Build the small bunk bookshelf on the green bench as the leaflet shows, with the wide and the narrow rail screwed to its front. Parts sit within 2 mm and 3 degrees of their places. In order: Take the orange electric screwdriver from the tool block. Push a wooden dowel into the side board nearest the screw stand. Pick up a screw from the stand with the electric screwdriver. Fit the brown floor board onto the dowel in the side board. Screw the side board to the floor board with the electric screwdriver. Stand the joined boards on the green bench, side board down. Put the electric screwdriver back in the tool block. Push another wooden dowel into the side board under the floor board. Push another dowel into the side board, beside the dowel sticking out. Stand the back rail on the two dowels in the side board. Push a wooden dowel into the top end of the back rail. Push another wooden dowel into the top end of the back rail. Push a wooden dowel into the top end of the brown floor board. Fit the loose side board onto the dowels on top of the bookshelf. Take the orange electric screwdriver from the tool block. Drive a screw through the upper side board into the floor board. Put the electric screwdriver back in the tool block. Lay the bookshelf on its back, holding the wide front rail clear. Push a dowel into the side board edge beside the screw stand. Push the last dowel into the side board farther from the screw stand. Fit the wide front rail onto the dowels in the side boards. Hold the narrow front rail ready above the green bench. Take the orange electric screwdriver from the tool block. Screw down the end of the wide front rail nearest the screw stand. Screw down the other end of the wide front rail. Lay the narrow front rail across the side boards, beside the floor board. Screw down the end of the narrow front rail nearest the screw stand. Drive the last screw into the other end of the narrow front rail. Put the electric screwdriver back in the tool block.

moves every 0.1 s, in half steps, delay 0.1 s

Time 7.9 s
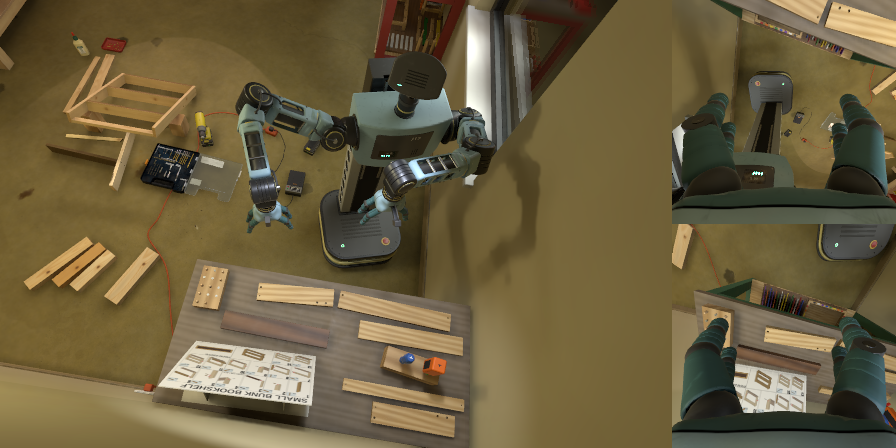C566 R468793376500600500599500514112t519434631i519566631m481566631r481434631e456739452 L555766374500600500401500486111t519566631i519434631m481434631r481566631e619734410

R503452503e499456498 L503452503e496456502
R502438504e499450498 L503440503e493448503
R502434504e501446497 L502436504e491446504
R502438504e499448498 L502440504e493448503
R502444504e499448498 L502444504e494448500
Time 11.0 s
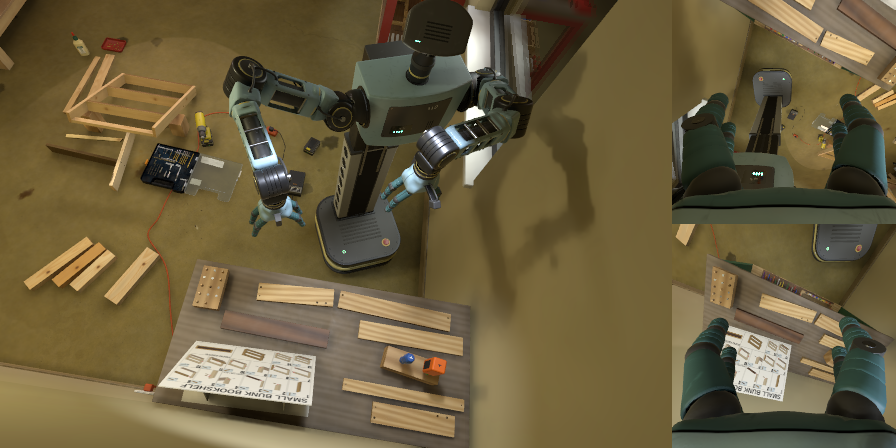C566 R484751348500600500595500532112t519434631i519566631m481566631r481434631e458697424 L570724363500600500405500468111t519566631i519434631m481434631r481566631e625692410

B524484573
B525484577
B526483579
B527483579
B526483578
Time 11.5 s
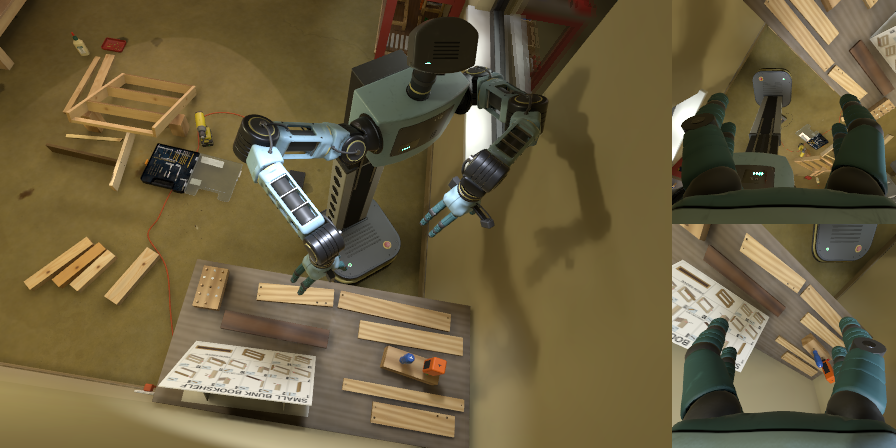C566 R519751312500600500581500558112t519434631i519566631m481566631r481434631e471697379 L597724351500600500418500442111t519566631i519434631m481434631r481566631e636692412

B525484576
B523485571
B521486564
B518488556
B515490547
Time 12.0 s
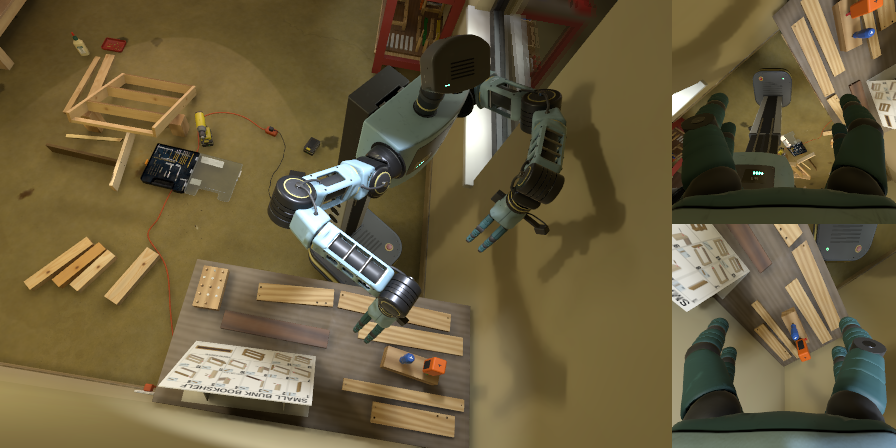C566 R552751293500600500567500575112t519434631i519566631m481566631r481434631e493697343 L619724348500600500433500425111t519566631i519434631m481434631r481566631e645692417

B512492537
B508494526
B504497514
hold
hold
